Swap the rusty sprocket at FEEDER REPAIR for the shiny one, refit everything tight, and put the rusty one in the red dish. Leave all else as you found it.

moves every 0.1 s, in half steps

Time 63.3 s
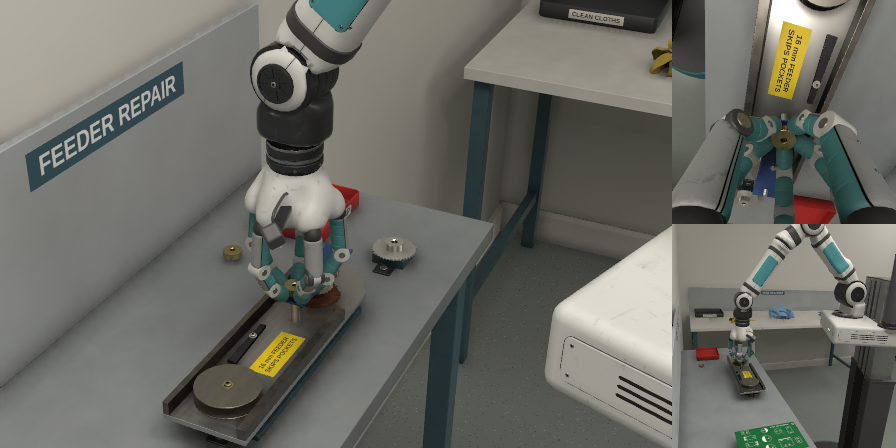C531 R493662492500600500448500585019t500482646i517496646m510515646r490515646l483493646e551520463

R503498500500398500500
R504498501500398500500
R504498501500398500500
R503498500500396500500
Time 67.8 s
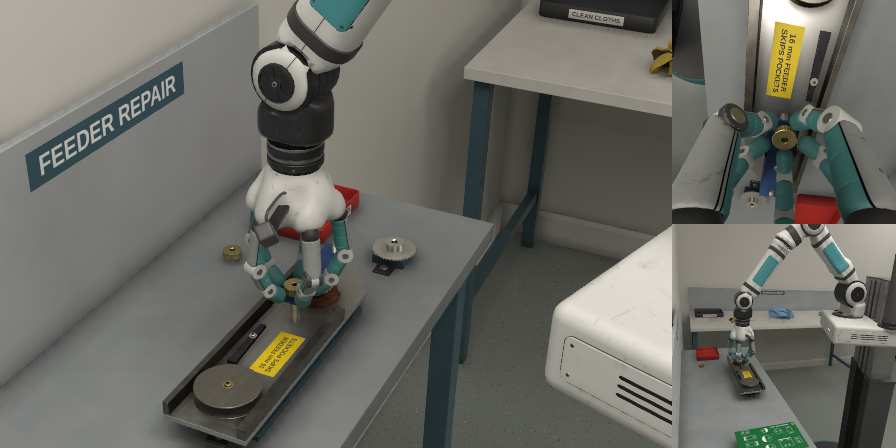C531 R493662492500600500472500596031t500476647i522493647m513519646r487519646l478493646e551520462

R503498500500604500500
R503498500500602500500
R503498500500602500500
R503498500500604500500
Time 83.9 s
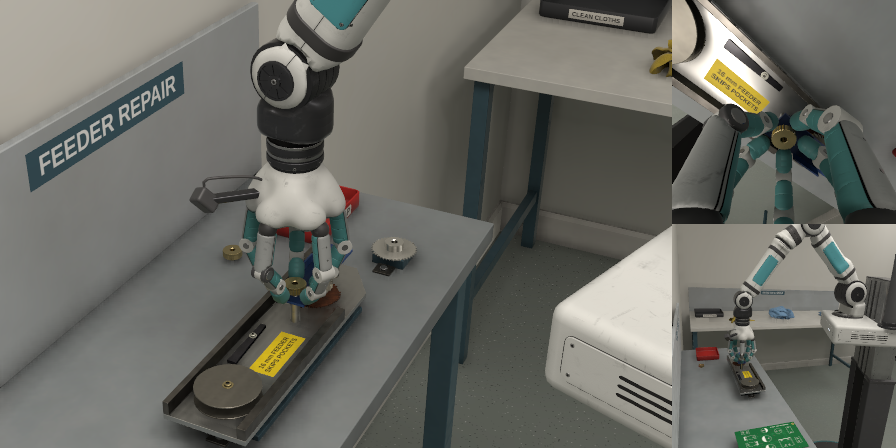C531 R493661493500600500562500578031t500477647i522493647m513519646r486519647l477493647e551520462

R503498500
R503498500500502500500
R503498500
Rt500502500i498500500m500499501r501498500l502501500
Rt500505500i495501500m498496501r503496500l506502500
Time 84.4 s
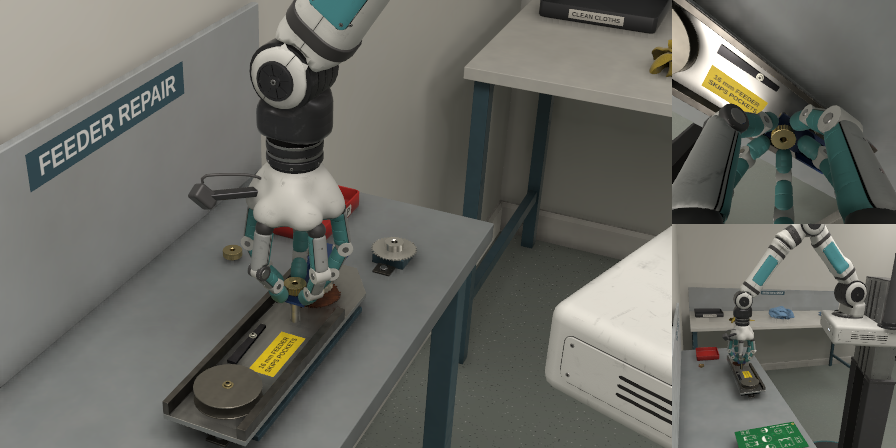C531 R493661493500600500565500576030t500477647i522493647m513519646r486519647l478493647e551520462

R503498500500496500500m498496500r503496500
R503498500500488500500t500505500i495502500m496495500r504495500l506502500
R503498500500474500500t500500499i495502500m496495500r504495500l506502500
R503498500500444500500t500499499i499500499m498497499r501499499l501500499
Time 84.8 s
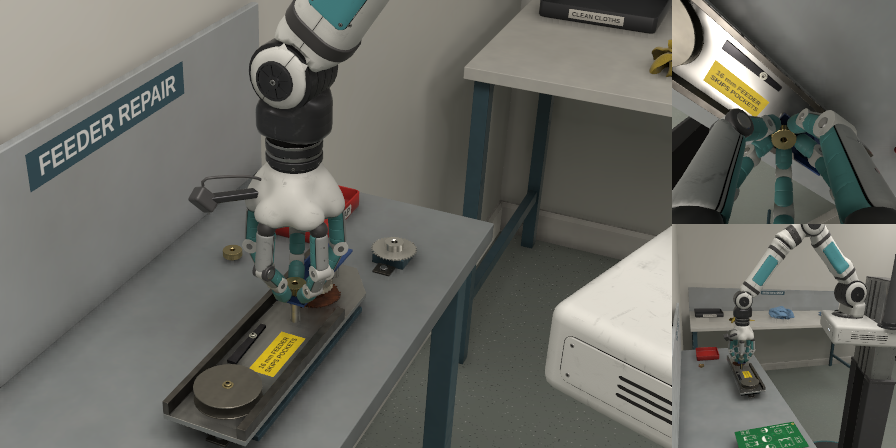C531 R493661492500600500557500582022t500481647i518495647m511515648r489515648l482494648e551520462

R503498500500416500500t500505498i494501497m497495497r504496497l506502496
R503498500499402501500t500509497i490502494m495492494r507492494l510504493
R503498500499398501500t500511496i486504493m492489492r509489492l514505492
R503498500500400500500
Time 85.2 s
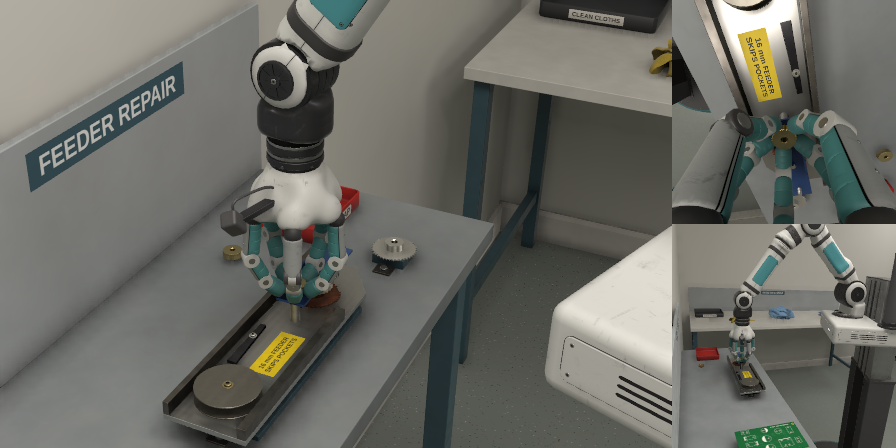C531 R493661493500600500491500600020t500482647i518495647m510515647r489514647l484494647e551520462

R503498500500400500500i487503493
R503496500500398500500m493490493
R503496500500398500500r509491493
R503498500501400501500
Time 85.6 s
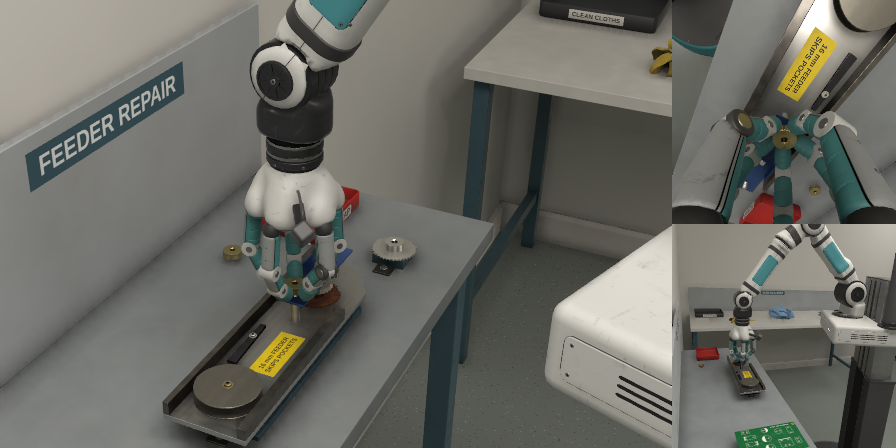C531 R493661493500600500425500566019t500482647i518496647m510515647r489513647l484494647e551520462

R503498500501400501500
R503496500500400500500m493489493l512506493
R503496500500400500500
R503498500500398500500
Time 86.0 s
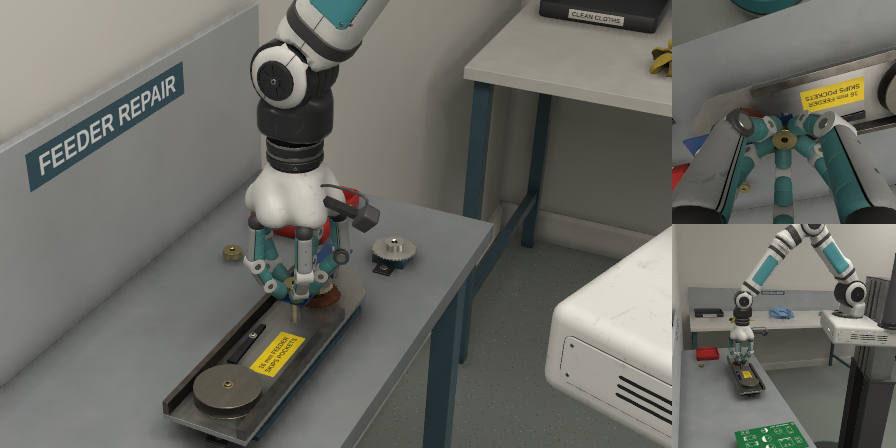C531 R493661493500600500400500497020t500482647i518496647m510515646r489514646l484495647e551520462

R503496500500398500500
R504496498500400500500
R504498498500400500500
R504498498500398500500t500509495m493489494r510491494l512505494
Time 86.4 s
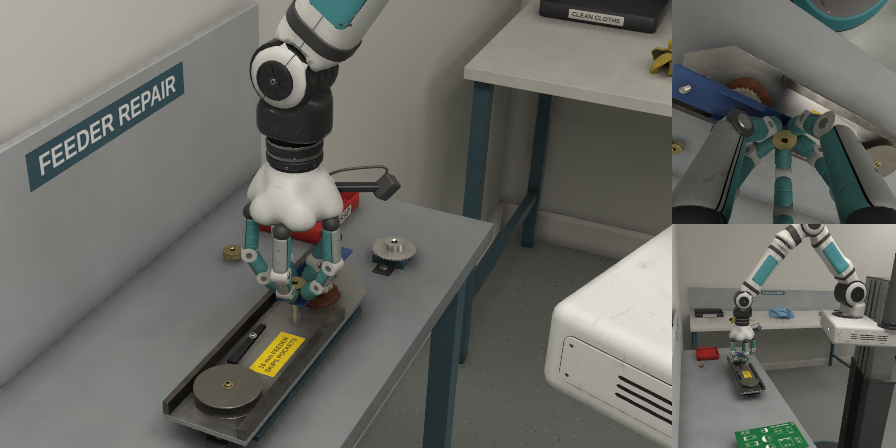C531 R493661493500600500430500429020t500483647i517496646m510515646r489514646l484495647e551520462

R503496500500398500500
R503498500500400500500
R504498498501400501500
R504496498500400500500
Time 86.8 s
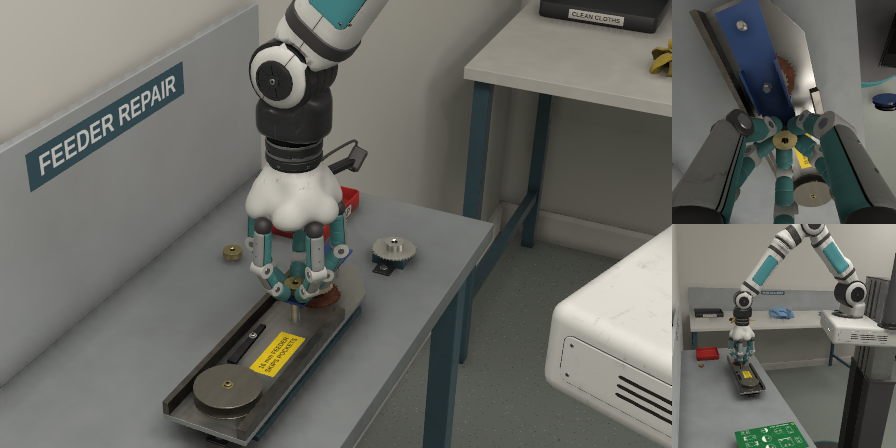C531 R493661493500600500498500400020t500483646i517496646m511515647r490515647l484496647e551520462

R504494498500400500500m491489492r509490492
R503494500500400500500
R504494501500406500500m491490493r509490493l512504494
R503496500500440500500m492491494r509491494
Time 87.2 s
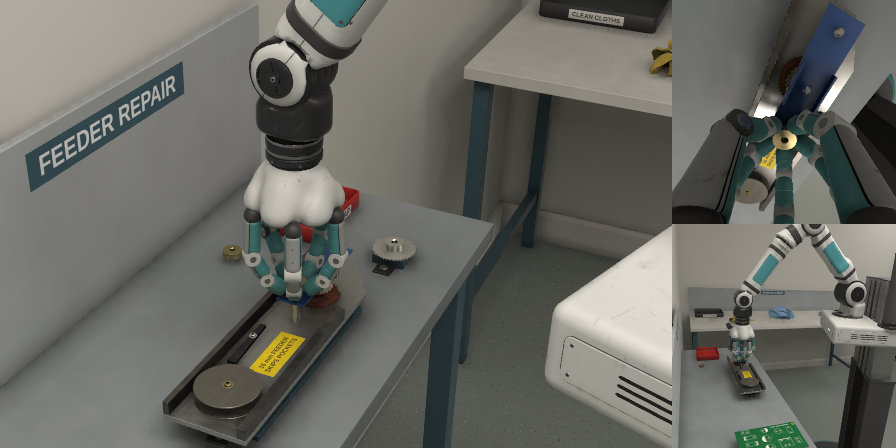C531 R493661492500600500566500425020t500483646i517496647m511515647r490514646l484495647e552520462

hold
hold
hold
R503484500500506500500
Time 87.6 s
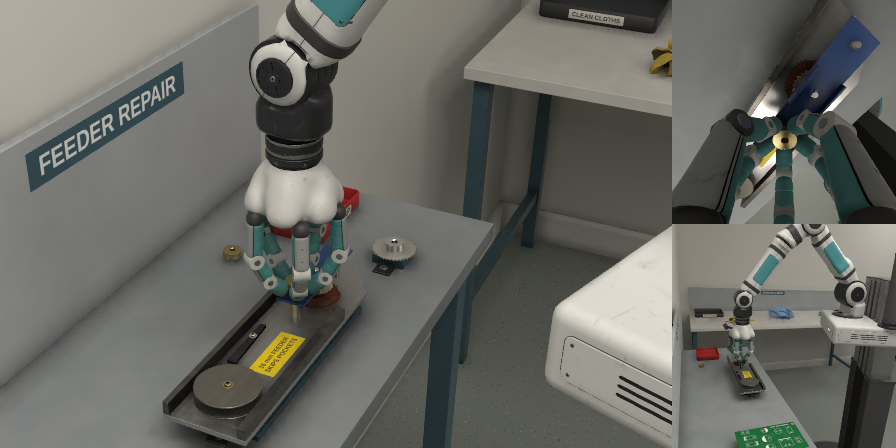C531 R493660492500600500573500431020t500483646i518496646m511515647r490515647l484495647e552520462

R500472500500514500500
R479466496499538501500
R453470492499562501500
R426478488500576500500i488504494r509490493
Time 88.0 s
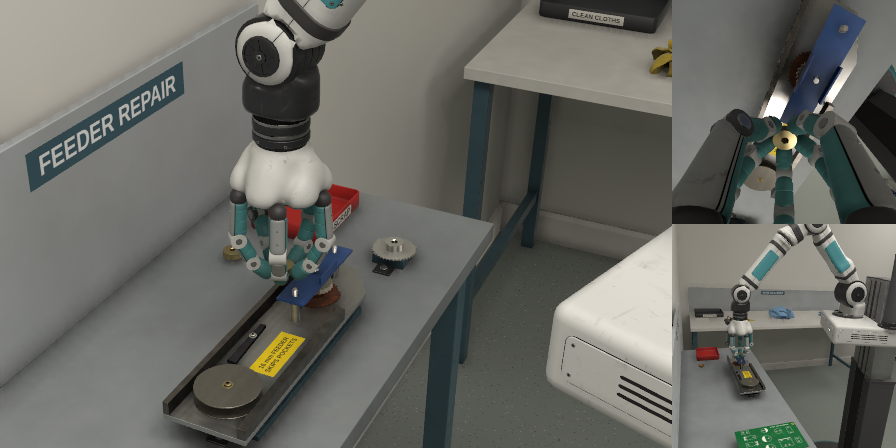C531 R488654491500600500551500414020t500483646i518496646m511515647r490515647l484495647e552519460

R409488486500584500500
R402498485500590500500
R403504483500592500500
R408514485501594501500
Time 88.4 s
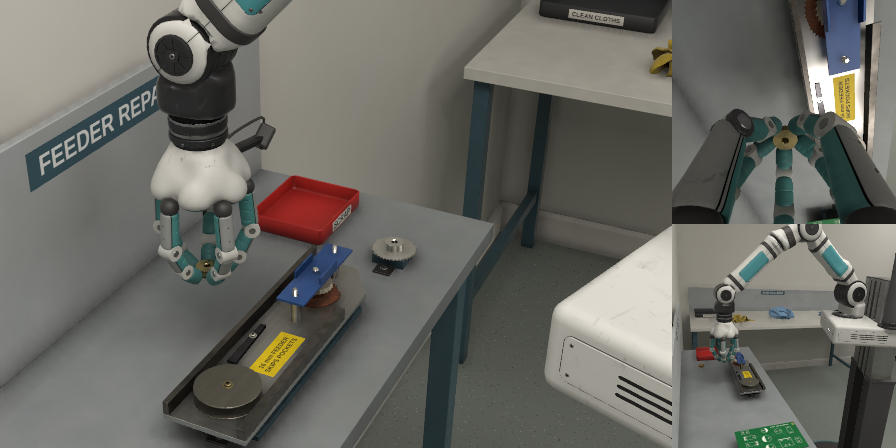C531 R467654488501600500488500401020t500483646i518496647m511515647r490515647l484495647e541528459

R413526487500594503500
R425546487500592503500
R437562491499592501500
R457568493499588501500
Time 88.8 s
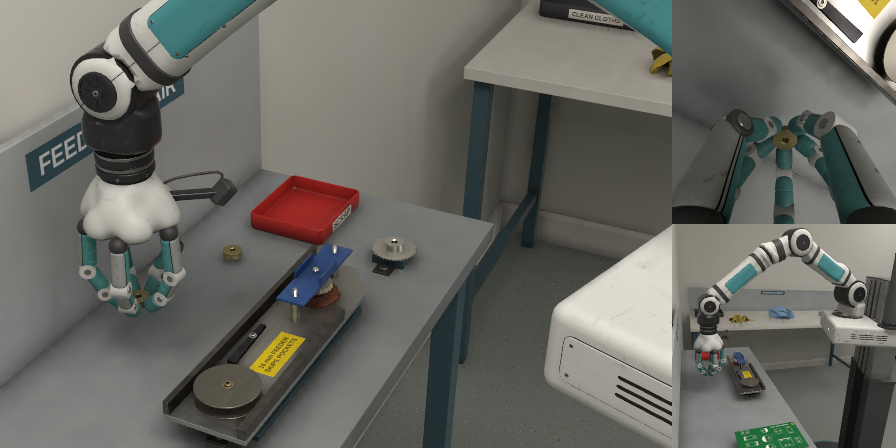C531 R449664485500600500427500432020t500483646i518496647m511515647r490515647l484495647e529543459

R477566495501582501500
R493552499501572501500
R500540500500562503500t500510495i487503493m491491494r510490493l511504494
R503528500500538503500
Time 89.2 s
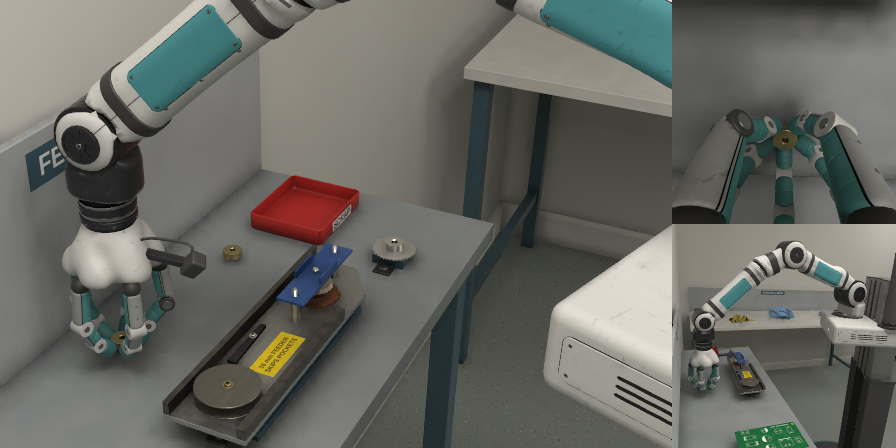C531 R446676484500600500402500481020t500483646i518496647m511516647r490515647l484495647e524553460

R503522500
R501510501r509491493
R503502500500500500500
hold
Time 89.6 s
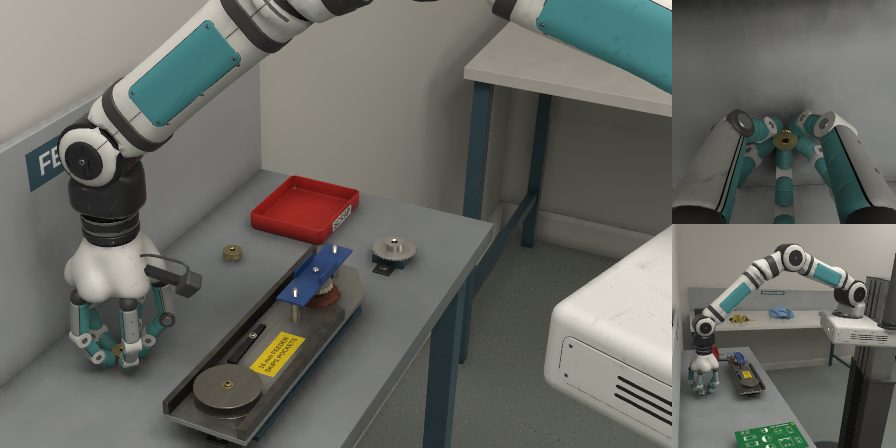C531 R446680484500600500401500486020t500483646i518497646m510516647r489515647l484496647e524555460

hold
Rt500507496i490502495m494492495r508493495l509503495
R503498500500502500500t500503498i496501498m498497498r503497498l503501498
Rt500499500i501500500m500501500r499500500l499500500
hold
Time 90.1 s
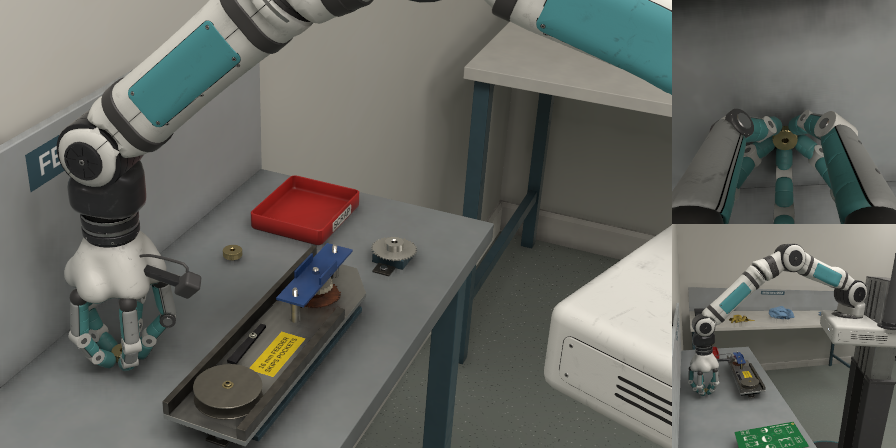C531 R446680484500600500401500487022t500482646i519497647m511517647r489516647l483495647e524555460

Rt500499500m500501500r500501500
Ri501499500m501501500r500501500l499500500
Rt500498500i502499500m502502500r499502500l497499500
R503496500t500494500i506497500m504505500r496506500l492497500
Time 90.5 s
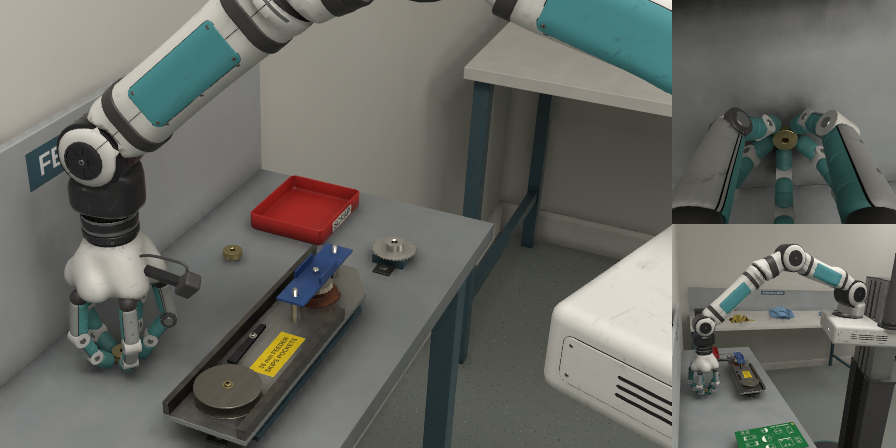C531 R446680484500600500401500487025t500481646i520496647m512518647r488517647l482495647e524555460

R503482500t500494500i505497499m505505499r496506499l492497499
R503464500500498500500i503497500m503503500r498504500l495498500
R504446501m501500500r499501500l499499500
R509436503r500499500
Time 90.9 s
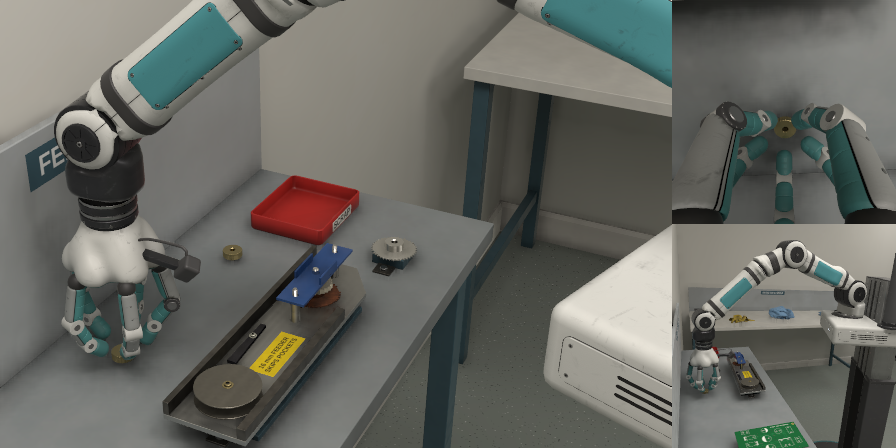C531 R446673484500600500401500487036t500475646i524493647m516522647r485522647l475492647e525550460

R523422508
R540414513
R562426522
R576446527
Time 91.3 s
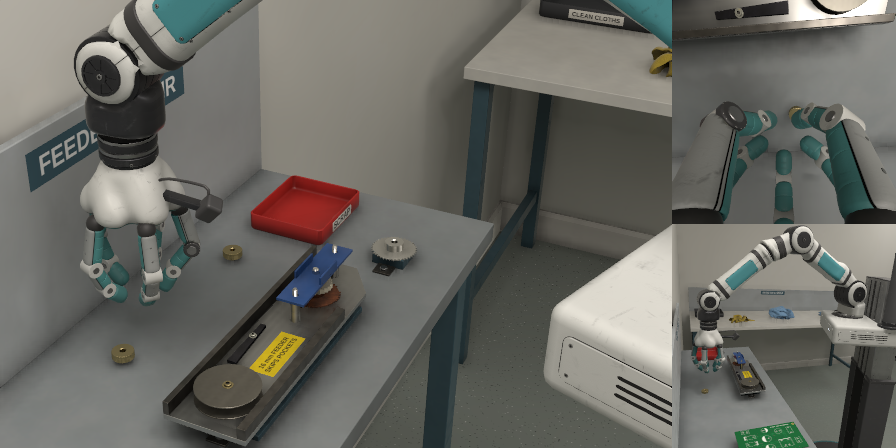C531 R454657487500600500401500487035t500475646i524492647m515521647r485521647l476492647e534536459

R574468526
R564484522
R549494515
R531496510
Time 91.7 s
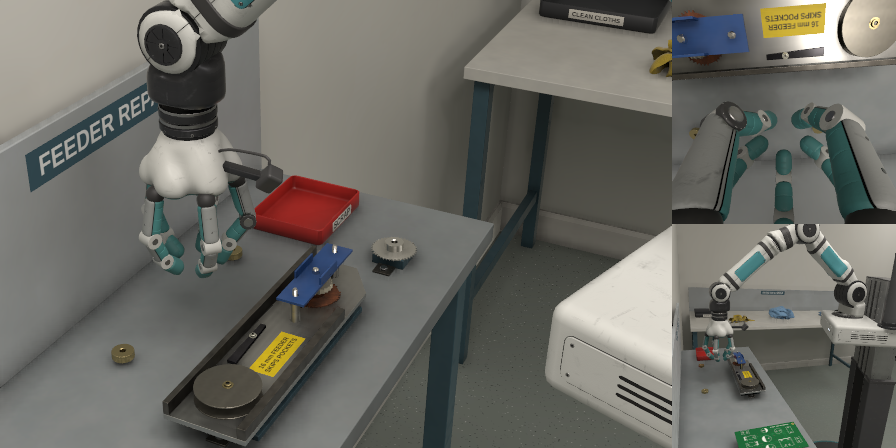C531 R467653492500600500401500487035t500475646i524492647m515521647r485521647l476492647e542528461

R517496505
hold
hold
hold
Rt500496502i504498502m502502501r499503501l495499502
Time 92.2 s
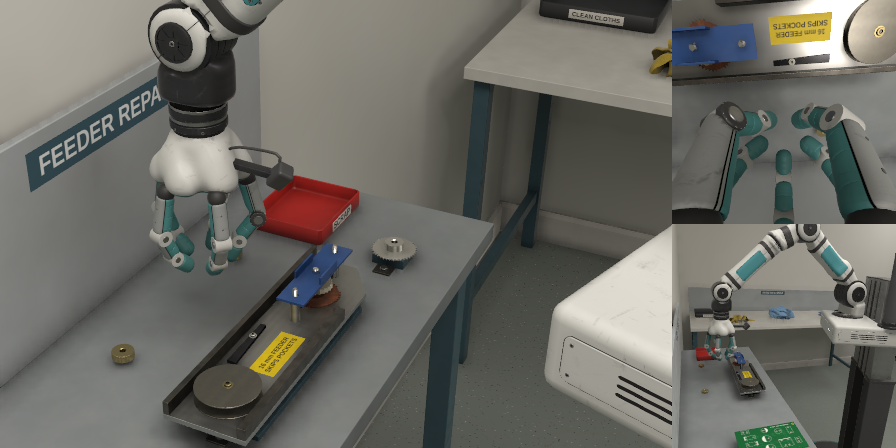C531 R469652493500600500401500487035t500475646i524492647m515521647r485521647l476492647e543527461

Rt500481506i523492506m511515505r490515505l477493506
Rt500462506i559481500m524533505r476534505l441481500
Rt500449501i577475485m530542501r470541501l423475485
Rt500455495i564479478m528539495r472539495l436479478
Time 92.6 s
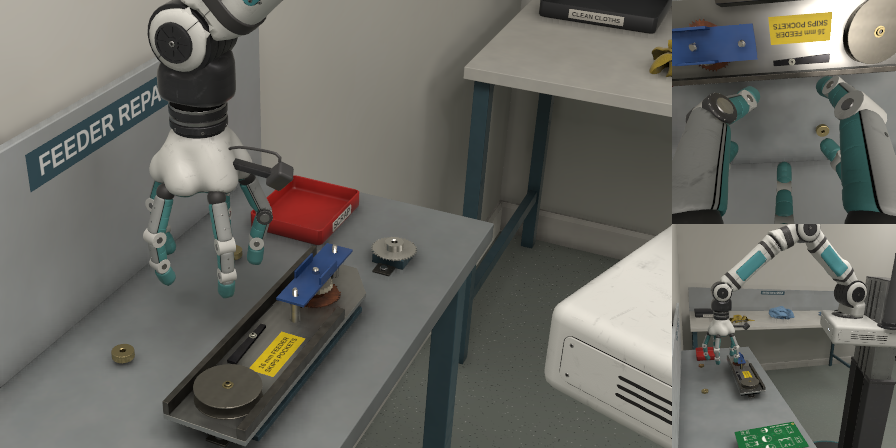C531 R469652493500600500401500487105t500439653i574476651m535548653r465549653l425476651e543527461

Rt500470493r482524494
Ri515495489l485495489
Ri507498494m503504498l493498494
hold
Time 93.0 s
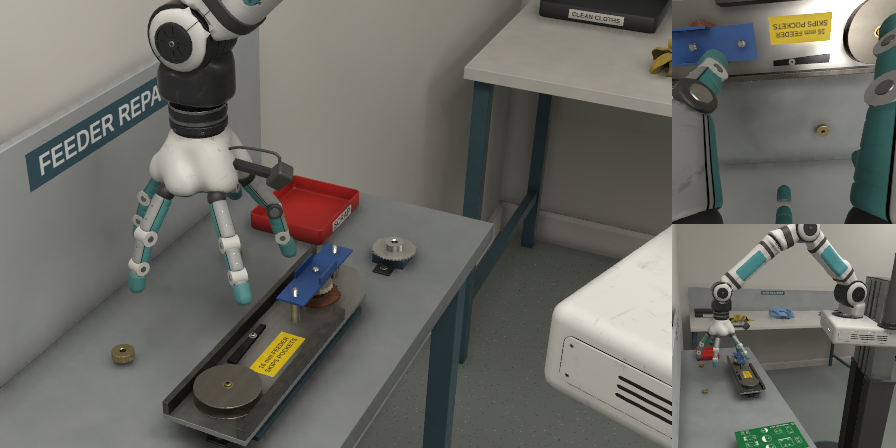C531 R469652493500600500401500487158t500410646i611464631m552572647r448572647l389464631e543527461

Rt500500501l498499498
R511494502502504504500t500510501m498497500r502498500
R527488506505510513500t500514500m496495500r504495500
R550478511506516517500m495492500r506492500
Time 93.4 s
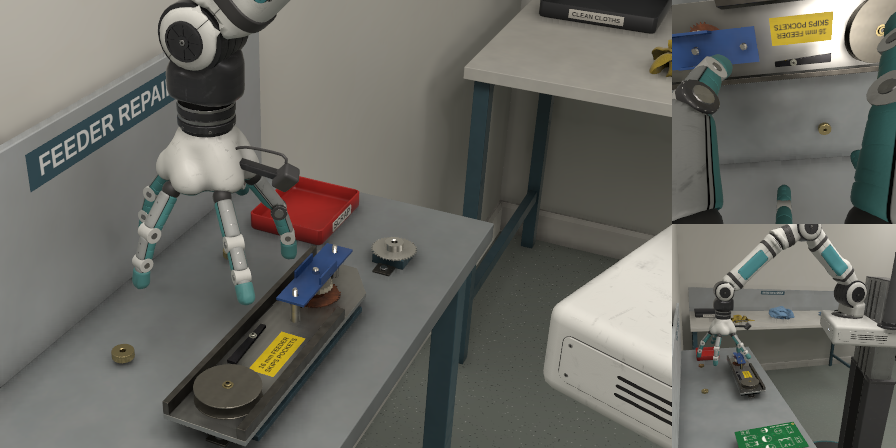C531 R471652494496600502401496490154t500418647i613464629m551570647r449570647l387463629e546524461

R573470516508518518500t500508499m494492499r506492499
R587470521509520520500t500506500m494491500r506491500
R596476524511522521500m494491500r506492500
R591486522511522521500t500504500m494491500r506491500
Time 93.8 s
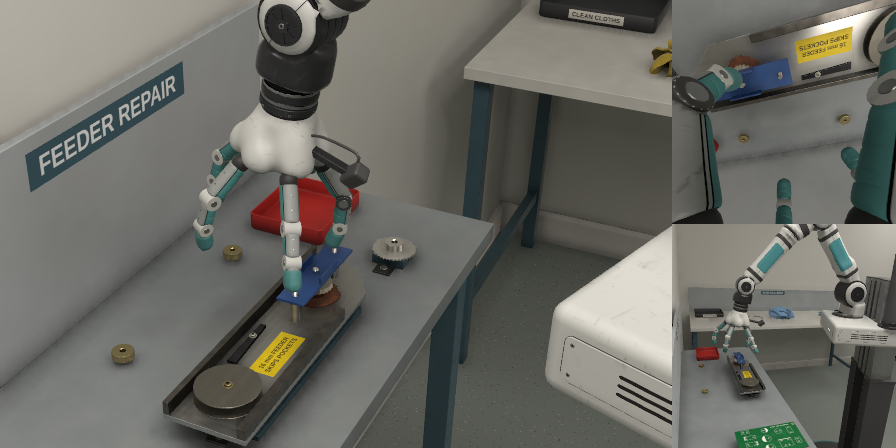C531 R488646499482598510402481505130t500427647i613464629m543559647r457559647l387463629e562512458

R580494520509520520500t500505500m493491500r507491500
R561500514508518518500t500506500m493491500r506491500
R543502510509516517500t500507500m493491500r507491500
R527500506507512512500t500508500m493491500r507491500
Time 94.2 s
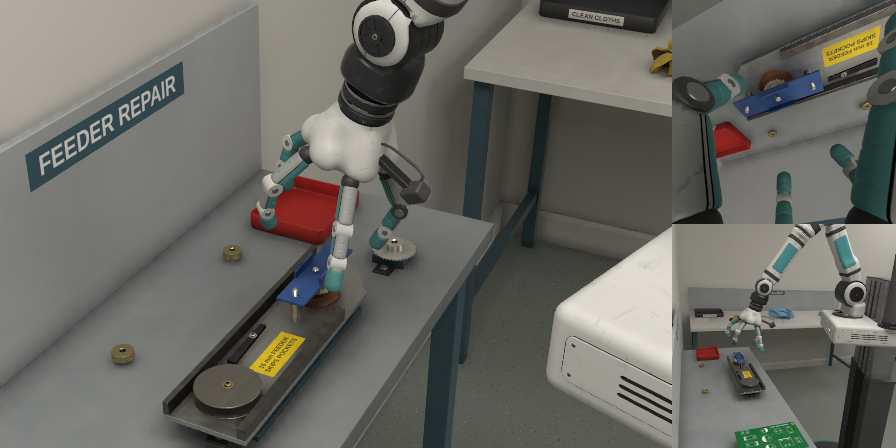C531 R501646502470593520407467516108t500434647i613464629m535548647r465549647l387463629e572507456

R513498501503506506500t500508500m493490500r507491500
Rt500508500m493490500r507490500
Rt500508500m493490500r507490500
Rt500509500m493490500r507490500
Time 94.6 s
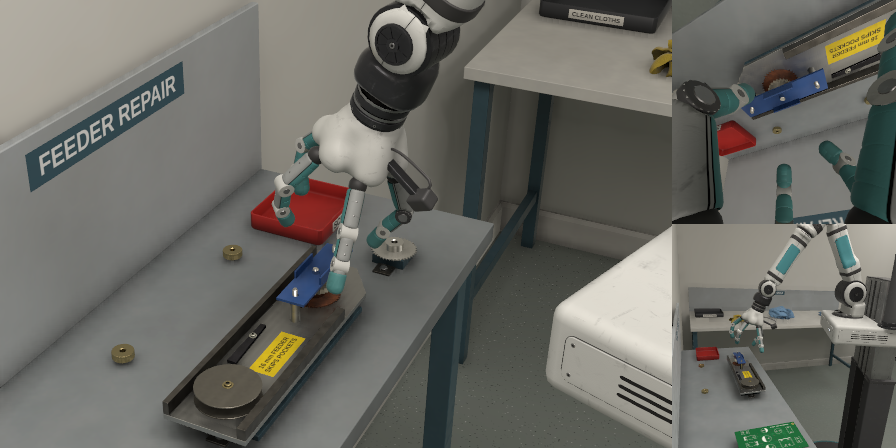C531 R502646503468592522408464518083t500444647i613464629m527537647r473538647l387463629e573506455

Rt500510500m493490500r507490500
R504498501t500510500m494492500r506491500
Rt500511500m497496500r503495500
Rt500511500m498497500r503496500
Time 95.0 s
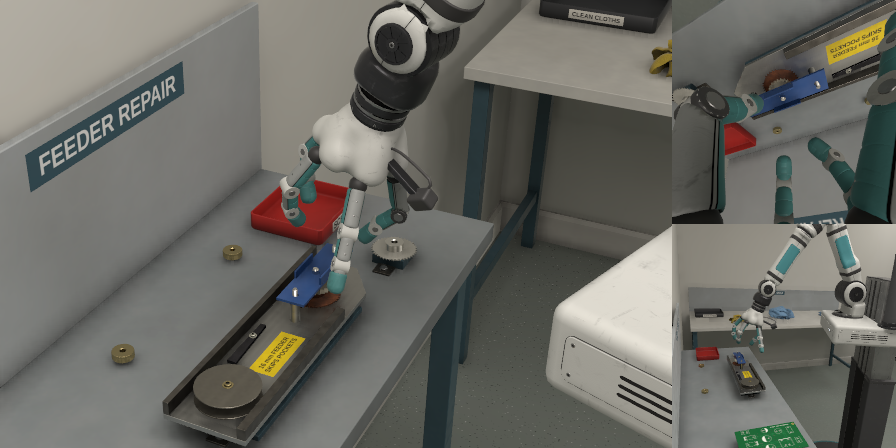C531 R502646503468592522408464518059t500456647i613464629m520528647r480528647l387463629e573506455

Rt500511500
Rt500502499i499500500m498497499r502497499
Rt500501500i500499500m499499500r500500499
R499502501496504496500t500503500i501500500
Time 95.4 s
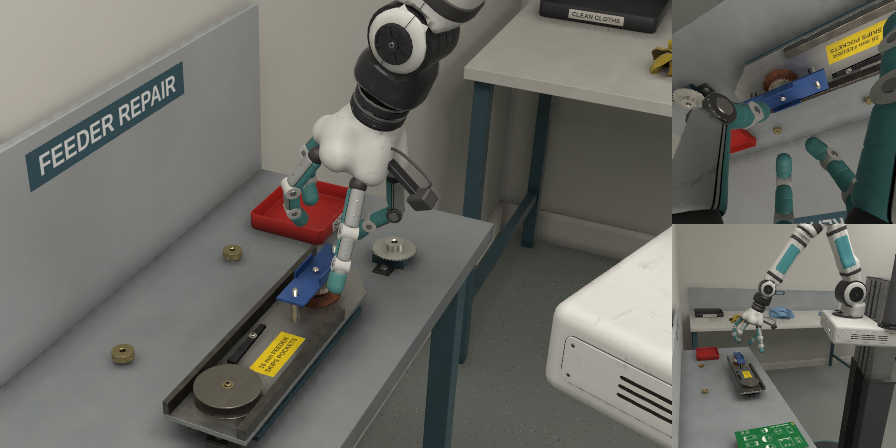C531 R502646503468592522408464518050t500463646i612463629m519525646r482525646l387463629e573506455

R496506504490506490500t500504499m499499499r501499499l501500500
R492510506485508486500t500506498i496502503m497496498r503496499l504501503
R490514507484510485500t500501500i500499500m500501500r500500501l499500500
R490522507485512484500t500501500i500499500m499499500r500501500l499500500
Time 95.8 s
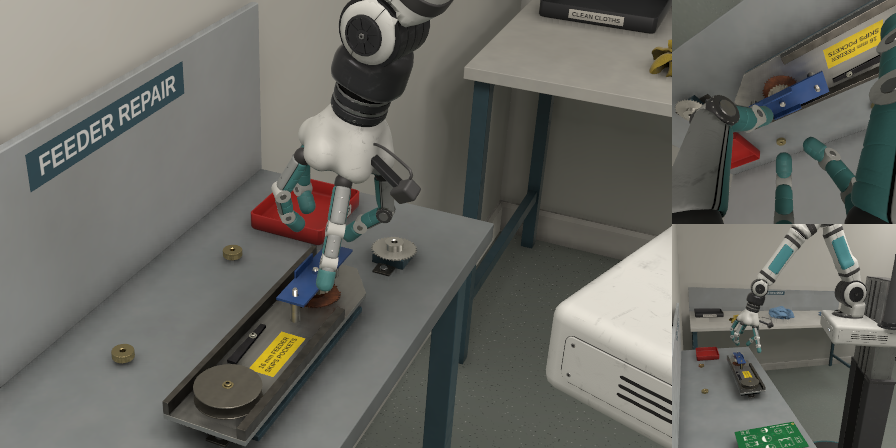C531 R500648504479597514407475527043t500469645i611464631m517524645r483523646l389464631e568509459

R490528507484512482500t500499501i502499498m502502501r498503501l498499498
R492530506484512482500
R493530504487512482500
R497530503490510485500l497499497
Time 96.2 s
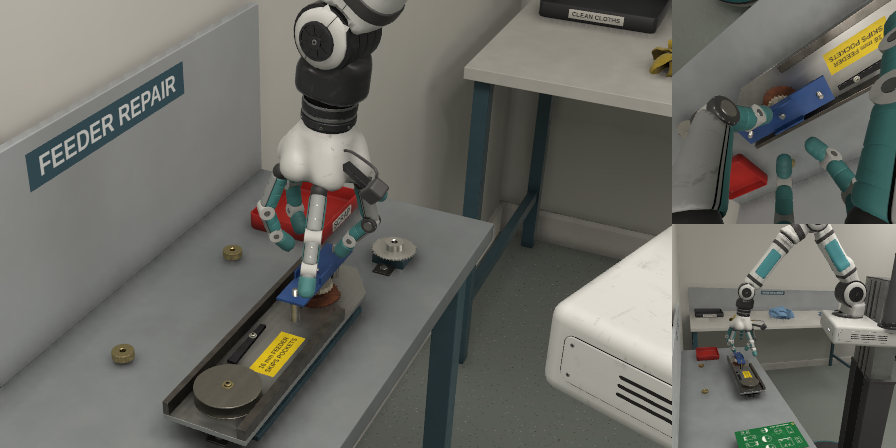C531 R498655505493600504408492537048t500468646i612463629m519525646r481526646l390464632e559516465

R500528500490508488500l496499496
R501524501494504492500l496499496
R501522501
R503516500l496499496
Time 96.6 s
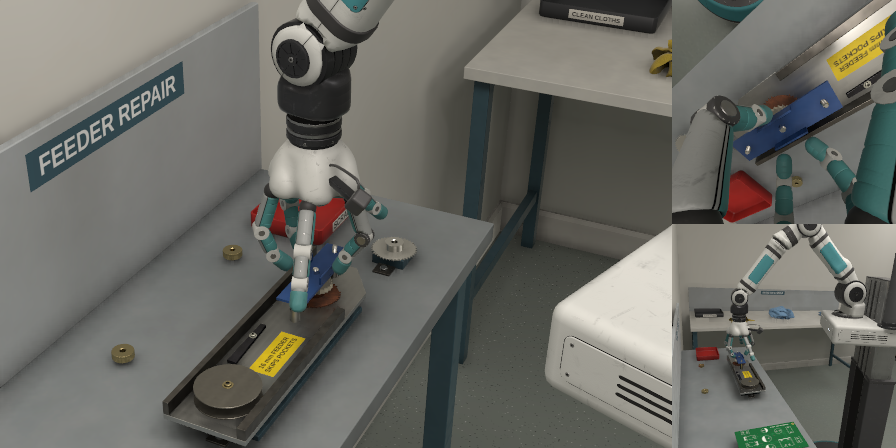C531 R498661505500600500409500541048t500468646i613463629m519525646r481526647l390464632e553521468

R504512498l496499496
R503506500
R503502500
hold
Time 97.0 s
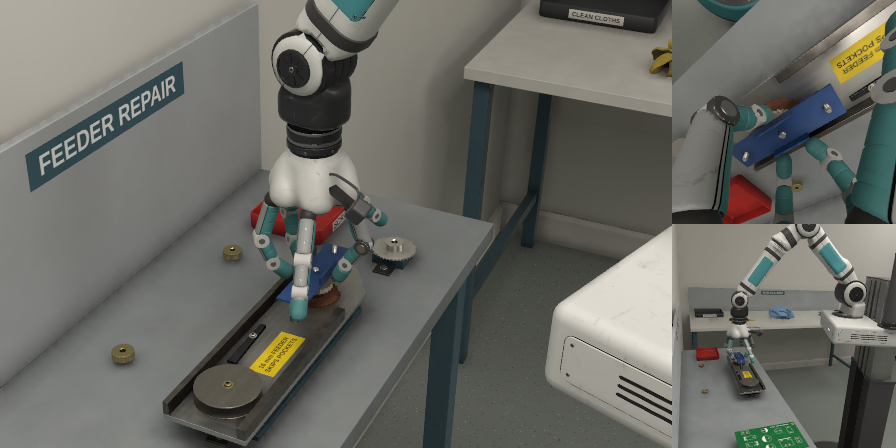C531 R498663505500600500409500541048t500468646i613463629m519525646r481526647l389464631e553522469

hold
Rm499500500r500499500l498499498
Rt500504500m497497500r502496500
Rr503496500
Rt500504500m497496500r503496500
Rt500504500m497496500r503496500
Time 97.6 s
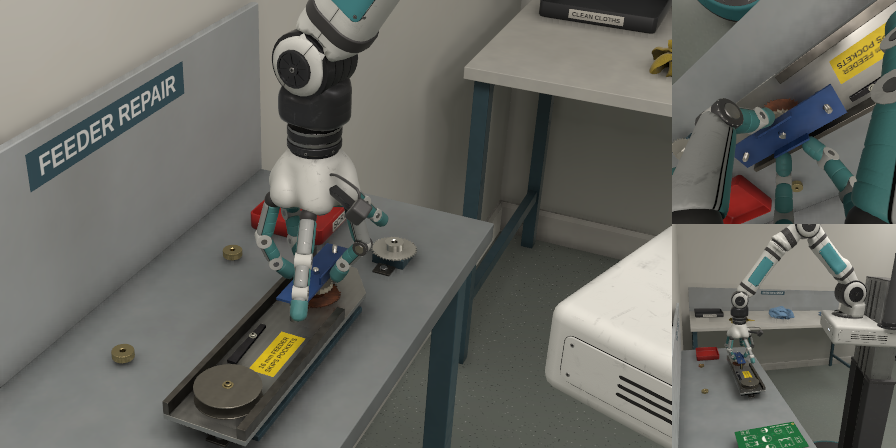C531 R498663505500600500409500541040t500472646i613463629m516523646r483523647l389464631e553522469

Rt500504500m497496500r503496500
Rt500504500m497496500r503496500
Rt500503499i499501501m499498499r502498499
Rt500507496i497501503m497495496r504495496l501501501
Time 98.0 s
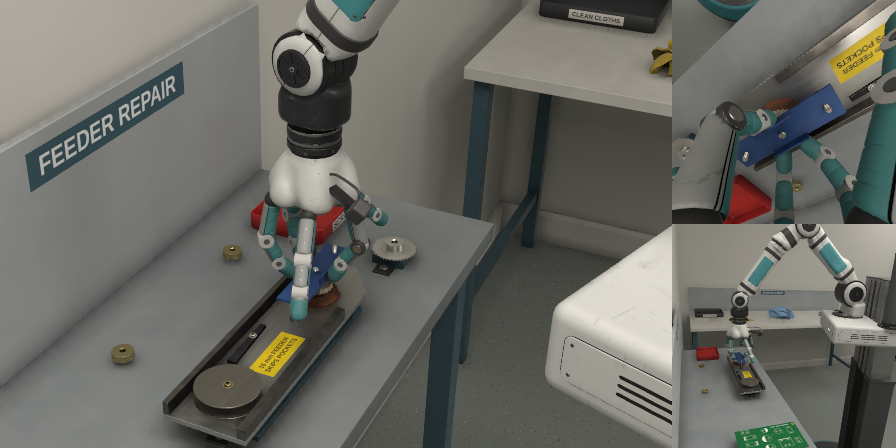C531 R498663505500600500409500541035t500474647i612463629m515521647r485521647l389464631e553522469

Rt500511494i494502505m495491495r506491495l504502504
Rt500511494i494502505r505491495l507502506
R503486500t500511495i494502505m495491496l507502505
R503472500i494502505l506502505
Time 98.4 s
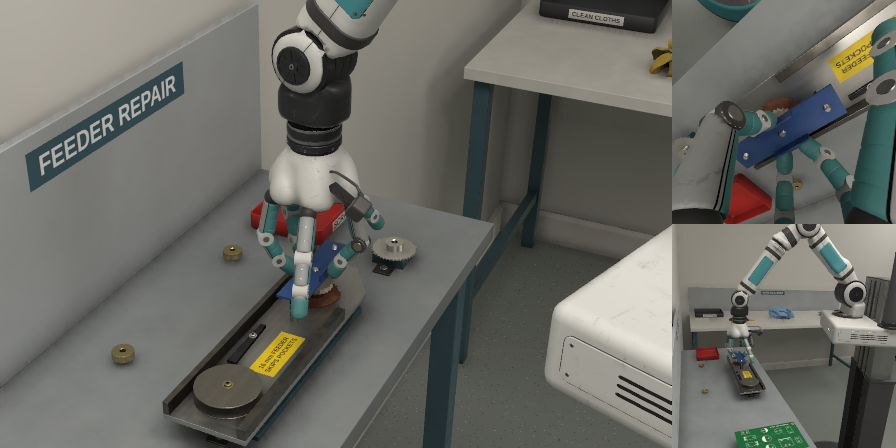C531 R498661505500600500409500541033t500475646i606466635m514520646r486520646l397466637e553521468

R496462502i494502504
R486462503i494502504l505502504
R458472507i494502504l503501502
R428486512i493502504r503491496l501500501
